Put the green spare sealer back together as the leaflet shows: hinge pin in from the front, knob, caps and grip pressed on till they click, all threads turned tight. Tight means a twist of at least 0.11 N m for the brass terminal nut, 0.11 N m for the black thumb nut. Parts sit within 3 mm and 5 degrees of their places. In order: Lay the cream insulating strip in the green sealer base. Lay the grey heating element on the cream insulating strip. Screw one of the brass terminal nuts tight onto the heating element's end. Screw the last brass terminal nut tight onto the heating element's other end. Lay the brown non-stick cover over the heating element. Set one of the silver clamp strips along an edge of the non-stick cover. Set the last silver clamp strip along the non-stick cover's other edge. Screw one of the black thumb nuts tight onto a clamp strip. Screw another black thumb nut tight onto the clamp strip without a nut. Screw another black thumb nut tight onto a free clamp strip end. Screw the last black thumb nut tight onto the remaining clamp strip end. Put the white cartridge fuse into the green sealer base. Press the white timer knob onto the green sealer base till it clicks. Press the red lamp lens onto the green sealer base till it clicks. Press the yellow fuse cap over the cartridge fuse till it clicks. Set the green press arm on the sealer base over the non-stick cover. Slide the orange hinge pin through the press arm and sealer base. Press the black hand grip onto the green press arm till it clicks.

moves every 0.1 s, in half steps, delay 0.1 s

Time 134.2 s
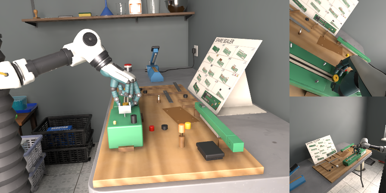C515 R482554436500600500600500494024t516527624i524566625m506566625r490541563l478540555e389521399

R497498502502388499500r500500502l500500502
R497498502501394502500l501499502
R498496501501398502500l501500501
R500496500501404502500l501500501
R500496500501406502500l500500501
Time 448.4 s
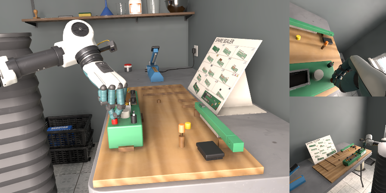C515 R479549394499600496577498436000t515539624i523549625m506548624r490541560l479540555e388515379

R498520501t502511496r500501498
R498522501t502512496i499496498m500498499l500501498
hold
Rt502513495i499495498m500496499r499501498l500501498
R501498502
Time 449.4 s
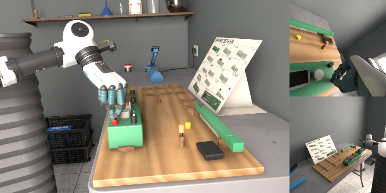C515 R479549394499600496577498436000t515540623i523547624m507547624r490543556l478542551e388515378

R501492502
R501474502t502513496
R516458509500502500500t502512496
R539452521501504502500i498496498
R571466536501506502500t501509497i499498499m499498499l500500501
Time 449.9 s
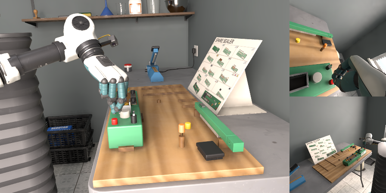C515 R481544395499600496577498436000t515541623i524548625m506548624r490543556l478542551e390515378

R599490548502506499500t500500499i500506500m500507500r500499504
R614512555502508499500t500489501i501517502m500514501l501498505
R616524556502508499500t500485501i501516501m501518501r500498508l501498507
R614532555502506499500i500513500l501498506
R612538553501506497500
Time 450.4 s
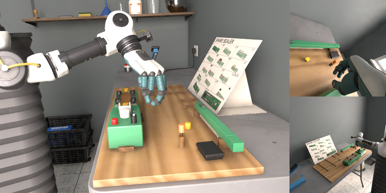C515 R506545407498600498572500431017t515531624i524564626m506563625r490541562l478540557e412518400

R605546549501508497500t500497500r500500502l500500502
R591554544502508496500
R571560536502506496500
R544556521
R518542509502502499500
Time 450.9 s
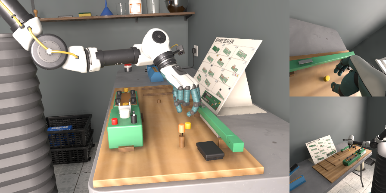C515 R528556418499600499569500427025t515527624i524567625m507567625r490541565l478539559e432509419

R504522502
hold
hold
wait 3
R496496498
hold
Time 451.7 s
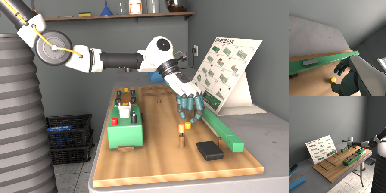C515 R531562419499600500568501427026t515526624i524567625m507567625r490541565l478539559e435507421

hold
hold
R496494501499500498500
R494492502499500496500
R494492502
hold
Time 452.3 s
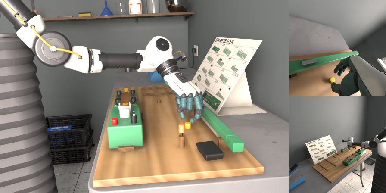C515 R531562419500600500568500427026t515526624i524567625m507567625r490541565l478539559e434508420

hold
hold
R498496501501500502500
hold
R498496501
hold
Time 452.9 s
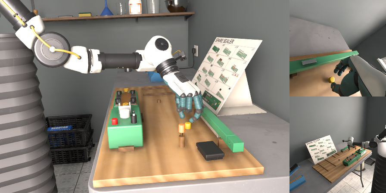C515 R530562419500600500568500427026t515526624i524567625m507567625r490541565l478539559e434508420

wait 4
R498496501498500501500
hold
hold
R497496502
hold
hold
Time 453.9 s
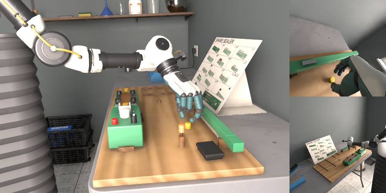C515 R530562419499600500568500427026t515526624i524567625m507567625r490541565l478539559e434507421

hold
R497498499501500497500
hold
hold
hold
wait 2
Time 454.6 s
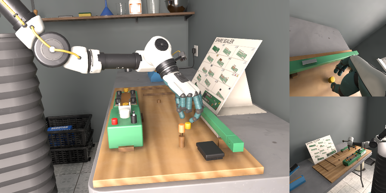C515 R530562419500600500568500427026t515526624i524567625m507567625r490541565l478539559e434508420

hold
R499494498
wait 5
R497496502
hold
R497496502
hold
hold
hold
hold
R498498501501502502500
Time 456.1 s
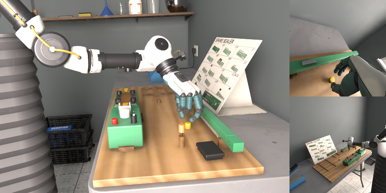C515 R530561419500600500568500427026t515526624i524567625m507567625r490541565l478539559e434508420

hold
R498496501500500500500
hold
hold
hold
hold
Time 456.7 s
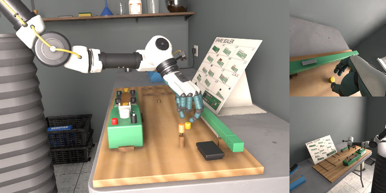C515 R530562419500600500568500426026t515526624i524567625m507567625r490541565l478539559e434508420

R497496499
hold
hold
hold
R497496502497498499500
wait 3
R500504500502500499500
R500510500503502501500
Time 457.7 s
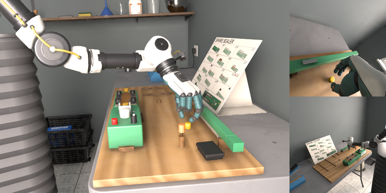C515 R530562419500600499568499427026t515526624i524567625m507567625r490541565l478539559e434508421

R498514501
R498516501502500499500
R497518502
R497516499
R497508499
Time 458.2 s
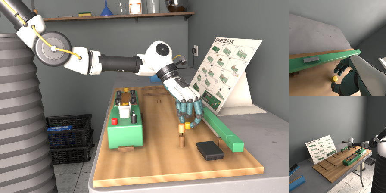C515 R530566419500600501568501427026t515526624i524567625m507567625r490541565l478539559e434507421

hold
hold
Rt500505500i500496500m500496500
hold
Rm500496500
Rt500504500i500496500m500495500
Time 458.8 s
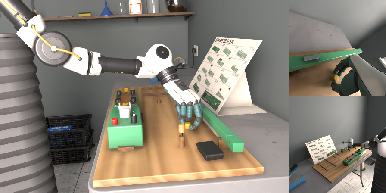C515 R530568419500600501568501427022t515528624i524565625m507566625r490541565l478539559e435507421

Rt500503500i500496500
Rt500503500m500495500
Ri500496500m500495500
Rt500499500i500501500m500498500
Rt500504499i499499500l501500500
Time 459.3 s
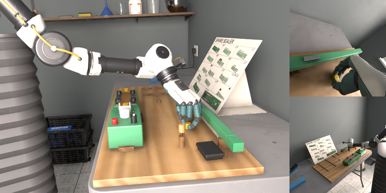C515 R530568419500600501568501427012t515532625i524560625m507559626r490541565l478539559e435507421

Rt501510497i499498499m499498498r500500498l501500498
Rt501511497i499496499m499497498r500500497
Rt500507498l501500497
Rr500500497
Ri499495499r500500497l501500498
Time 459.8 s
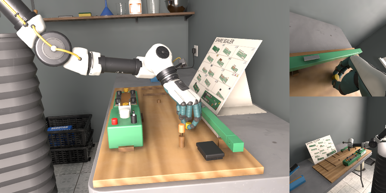C515 R530568419500600501568501427010t516535624i524560625m506559625r490541563l479539558e435507421

Rl500500498
Rr500500497l500500498
R498486501
R496468501t501507498r500501497l500501498
R482450491
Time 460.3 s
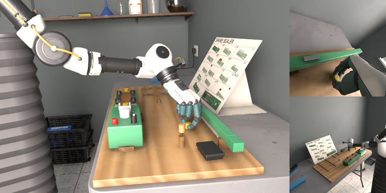C515 R530567419500600501568501427010t515534624i523559626m506559625r490540559l479539554e434507421

R457442476
R431440460m500496499r500501499l500501498
R411442449t501509497r500501499
R401440442t501510497i499495498m500495498
R396440441i499494498r500501499
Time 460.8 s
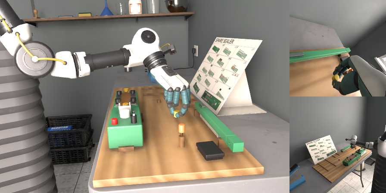C515 R519554412501600501568500427010t515534624i523560626m506558625r490542557l478541551e423515410

R399442441
R401446445
R418460455
R440482466
R465496481
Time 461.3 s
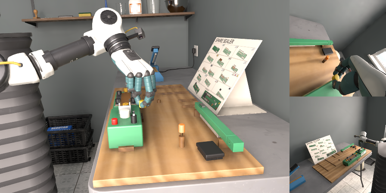C515 R494541397501600501568500427009t515534624i523559625m506558625r490543556l478541551e405516386

R484500491t501508498i499495498m500496498
Rt501506499i500496499m500497499
hold
Rt501507498
hold
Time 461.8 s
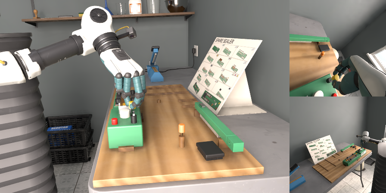C515 R490541394500600501568500427010t515534624i524559625m506558625r490543556l478541551e402515380

hold
R501498502
R501500502
hold
hold
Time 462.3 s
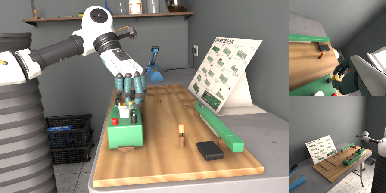C515 R490541394500600501568501427010t515534624i524559625m506558625r490543556l478541551e402515380

hold
R499500503497500499500
R499504506494500502500
R498506508492500503500
R500508507
R501510504
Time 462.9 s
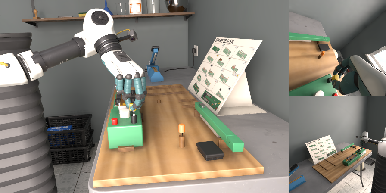C515 R490543394499600498568499427010t515534624i524559625m506558625r490543556l478541551e402516384

R499510503
R498508501
R498510501
R498508501
hold
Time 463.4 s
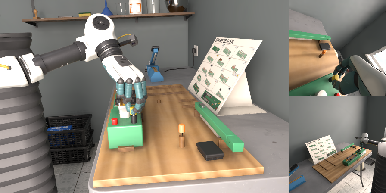C515 R490546395499600497568498427010t515534624i524559625m506558625r490543556l478541551e401517385

hold
Rt501510497i498494498m500495498
R499502503t502516494i498491496m500492496l500500501
R499508503t502520493i498489496m500491496
R499510503t503522491i498488495m499490495
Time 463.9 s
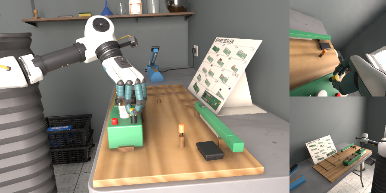C515 R490546395499600497568498427009t515534624i523559625m506558625r490543556l478541551e400517385

R499514503t503525490i497488495m499489495l500500499
R498516501t504526490i497487495
R498518501
Rt504526489
R498518501i498489496m499489495
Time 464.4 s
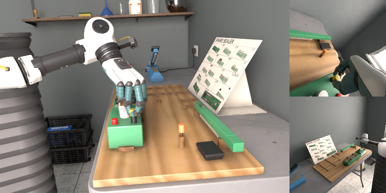C515 R490547395500600496568497427007t514535624i523558625m506557624r490543556l478541551e400517386

hold
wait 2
R498508501
R498498501t503520493i499491497m500492497
R498494501t501507498i499497499m500497499
R498490501t500499500i500501500m500501500
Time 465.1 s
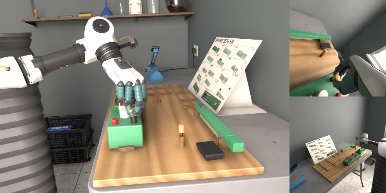C515 R490547395499600497568498427007t514535624i524558625m505557624r490543556l478541551e400517385

R505474504500496500500t500497500i499503500m500503500
R517462507499490498500t500501499i500499499m500500499
R555472516499474498500t500500499i500501499m500501499
R590498525501460502500t500493500i500509500m500508500r500499502l500499501
R618516530503448501500t500488501i500513501m501513501l501499503
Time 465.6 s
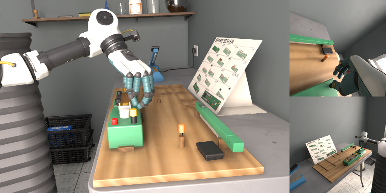C515 R497542397500600497576498436011t514533623i524560624m505559624r490543556l478541551e404516385

R628524533502444499500t501489501m501512501r500498506l501498506
R630528534502444499500r500499504
R628526533502444499500i500502500m501503500
R625524533503444498500r500500502l500500502
R617522531503448498500t500499500i500501500
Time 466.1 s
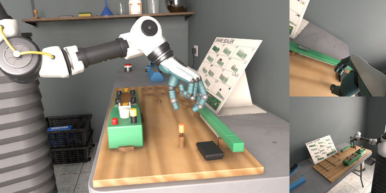C515 R529549405499600498598501478036t515521624i524572625m506572625r490541562l478539557e425511393

R593518525503458498500r500500502l500500502
R566510518502470499500r500500502
R533504509501484497500l501500502
Rr500500502
hold
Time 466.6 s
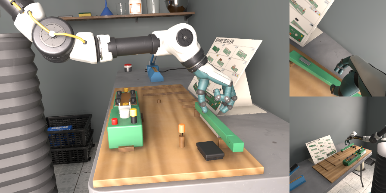C515 R547553410499600499600501506037t515521624i524573625m506573625r490541565l479539559e443501403

Rr500499501
hold
hold
hold
R497496502
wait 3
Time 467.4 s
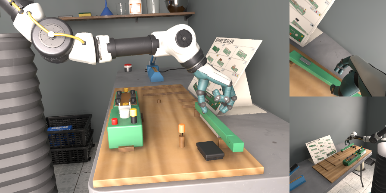C515 R547553410500600500600500506037t515521624i524573625m506573625r490540566l479539560e443501403

R496508501
R496522501
R497528502
R497524502
R497520502
R497518502
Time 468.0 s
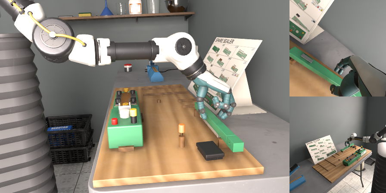C515 R547559410500600500600500506037t515521624i524573625m506573625r490540566l479539560e443501404

R498510501
hold
hold
Rt500505500i500496500m500496500
hold
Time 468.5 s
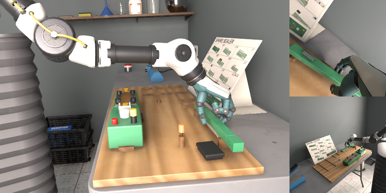C515 R547562410500600500600500506037t515521624i524573625m506573625r490540566l479539560e443501405

Ri500496500m500496500
Rt500504500i500496500m500496500
Rt500504500i500496500m500496500
Ri500496500m500496500
Rt500504500i500495500m500496500
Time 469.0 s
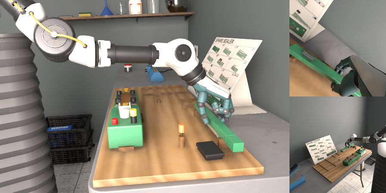C515 R547562410500600500600500506024t515527624i524567625m506567625r490540566l479539560e443501405

Rt500504500i501500500m500501500
Rt501509498i499496499m500496499r500500499l500500499
Rt502519493i499491497m500492496r500500497l500500497
Rt503527489i498486495m499486494
Rr500500497
Rt502526490i498486495r500500497l501501497
Ri498486496
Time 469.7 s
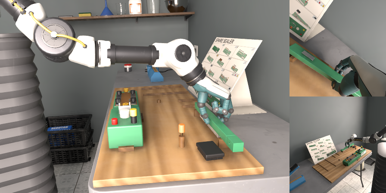C515 R547562410500600500600500506018t516531624i524564625m506564624r491540563l479539557e443501405

Rm500487495r500500497
Rr500500497l500500498
hold
Rr499501498l500500498
R498494501
hold
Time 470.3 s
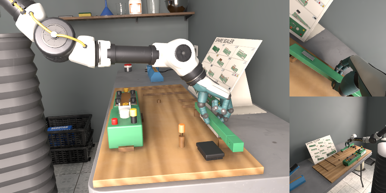C515 R547562410500600500600500505018t515531624i524564625m507564625r490540558l479540552e443501405

Rr500501499l500501499
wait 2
R496474501r500501499l500501499
R493452500
R479432495499506503500
R457428491500512507500t503526490r499502499
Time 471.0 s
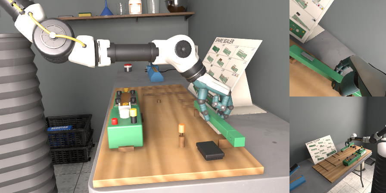C515 R547558410500600500600500505018t515531624i524564625m507564625r490542556l478542551e442502404

R428432484501518509500
R405444478501520512500
R392456475501522512500
R391460476502522513500
R390460474502522513500
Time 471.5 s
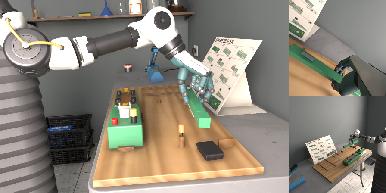C515 R529544405493600500599507491018t515531624i524564625m507564625r489543556l478542551e430508390

R390460474502522513500
R391462473504520512500
R395464475504520512500
R412468478502516510500
R436476486501512509500
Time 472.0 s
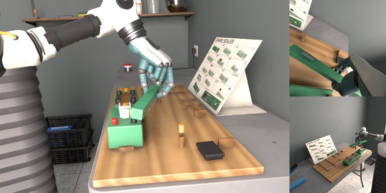C515 R504536399485599504595515474018t515531624i524564625m507564625r489543556l478542551e416503365

R465486495502508506500
hold
hold
hold
hold
